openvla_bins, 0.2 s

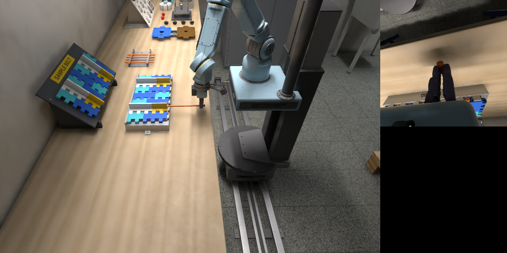R 49 -96 1108, 0 74 68, 1 68 -74, 6. Base. Camera 738, -1 -73 -68

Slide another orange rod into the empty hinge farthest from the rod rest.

120 128 128 128 128 128 0 128 128 128
